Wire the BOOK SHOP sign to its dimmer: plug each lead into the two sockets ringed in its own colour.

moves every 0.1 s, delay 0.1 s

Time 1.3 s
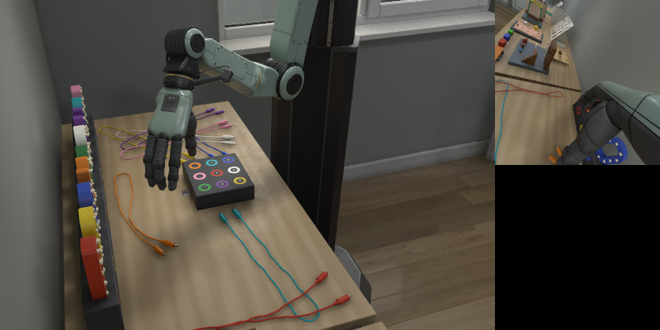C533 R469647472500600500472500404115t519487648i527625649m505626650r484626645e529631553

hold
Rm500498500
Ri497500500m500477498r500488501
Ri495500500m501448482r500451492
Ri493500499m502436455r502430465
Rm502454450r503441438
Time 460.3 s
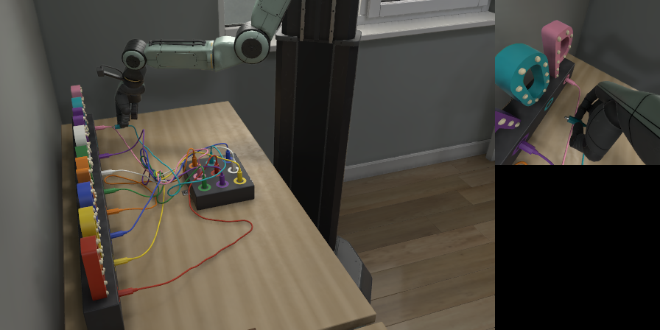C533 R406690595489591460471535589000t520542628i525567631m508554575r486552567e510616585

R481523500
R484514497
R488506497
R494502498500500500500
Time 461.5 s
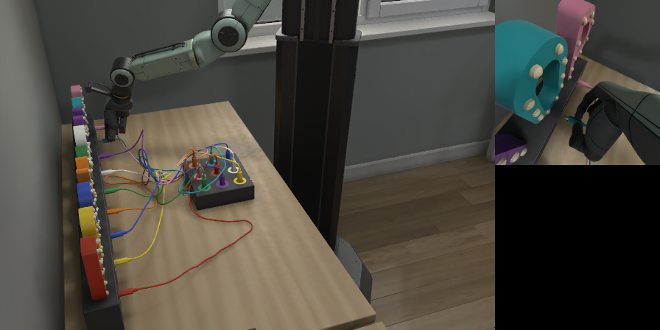C533 R396701594487591461473535590000t521541629i526567631m508554575r486552567e496608585

hold
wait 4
R499499501500503500500
R498499501500506500500
R497499500501507499500
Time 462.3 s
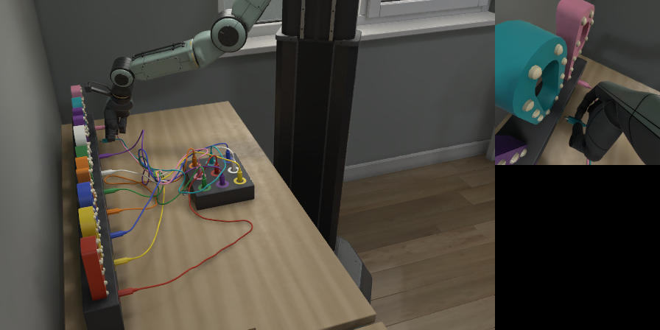C533 R396701595486591461474535590000t521541629i526567631m508554576r486552567e495608585

R497499499501505499500
R497500498500503500500
R497500499
R497500499
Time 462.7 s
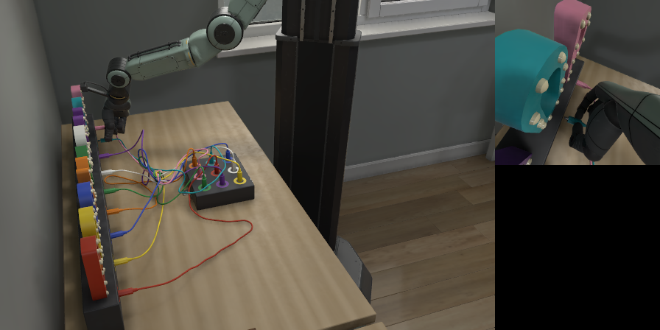C533 R394701594484591463482534592000t521541629i526567631m508554576r486552567e493606584

R497499499
R496499499t502509496i501490493
R496500499t502511495i501488492
R495499498t503513494i502486491
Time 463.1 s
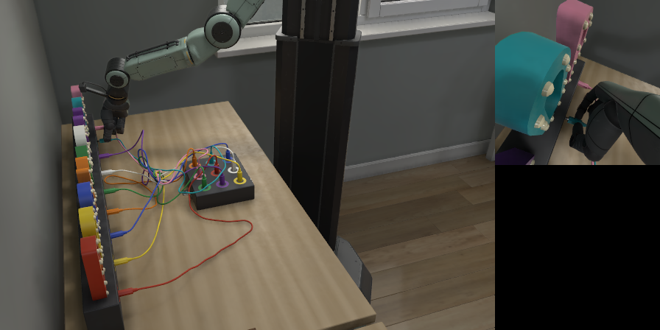C533 R393701594484591463482534592000t520542629i526567631m508554576r486552567e491605584

R495499498t503515493i503484490
R495499499t504516492i504483488
R495499499t504518491i504481487
hold
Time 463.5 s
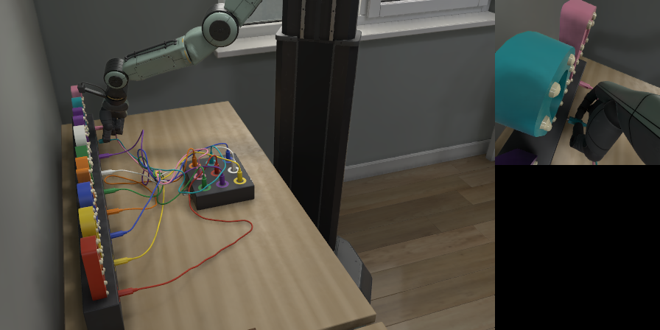C533 R393701594484591463482534592000t520542628i526567631m508554576r486552567e489604584

hold
R495498498t505518491
R493497498
R492497497
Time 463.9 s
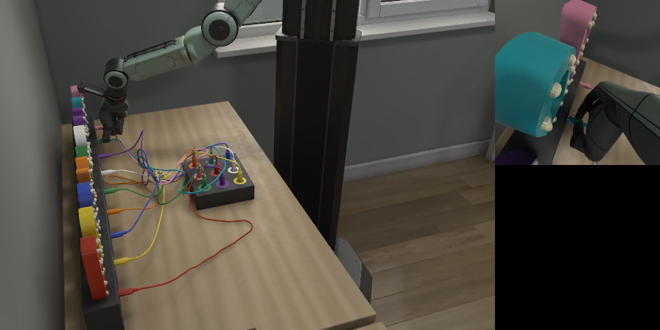C533 R392701594484591463482534592000t519542628i525567631m508554576r486552567e489603584

R492497496
R491497496
R490497497
R489497496
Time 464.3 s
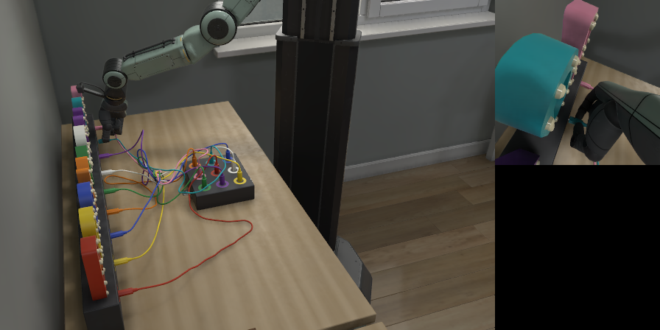C533 R392701593484592463482534592000t519542628i525567631m508554576r486552567e488602584

R490497496
R490497497
R489497497t506518491i504482489
R489497496
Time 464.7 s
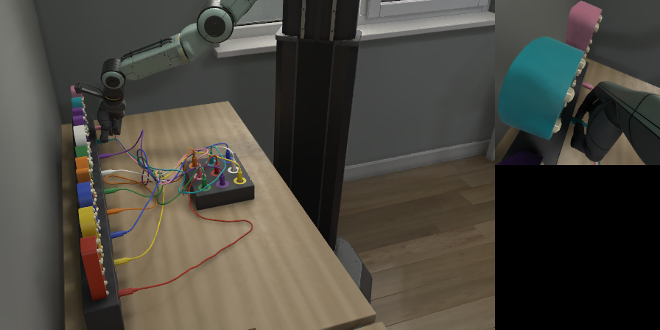C533 R391701593484592463482534592000t518542628i525567631m508554576r486552567e486601584

R488497496
R488497496
hold
hold
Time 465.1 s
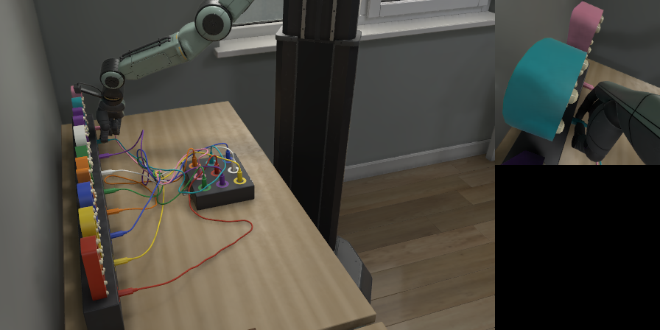C533 R390701593484592463483534592000t517543628i524567631m508554576r486552567e484600584

R494497498t504509496i502490495
R498497500t501500500i500499500
R499498500t500499500i500501500
R499498499
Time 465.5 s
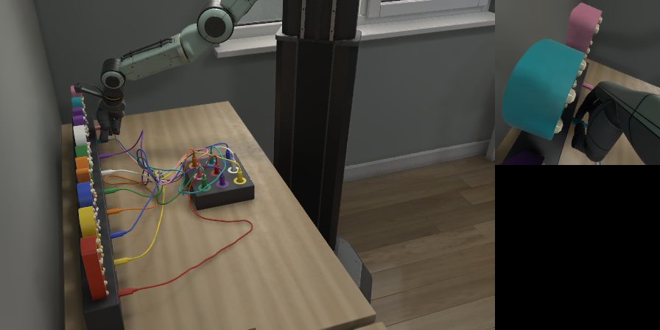C533 R390701593484591463482534592000t517542628i524567632m508554576r486552567e487602584

R500498499t500499499i500501499
R501497500
R501495502t500495500i499504499m500500501r500500501
R503492504t503493501i499509498m500499506r500498506
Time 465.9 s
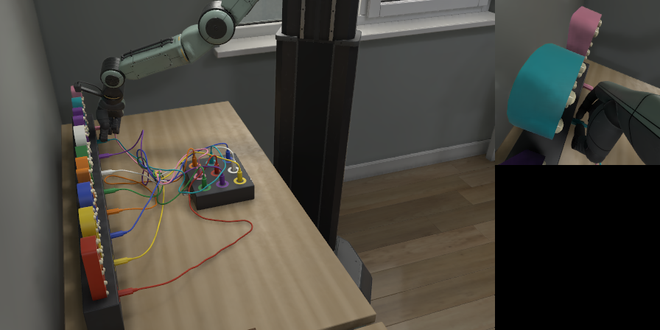C533 R390700593484591463482534592002t517541627i524570632m508554576r486552567e487602584

R508489507t504495501i499508499m500499507r500497508
R512487509t504499501i500504500m500500507r500497508
R515487510m500500507r500499506
R516488509m500499506r500500504
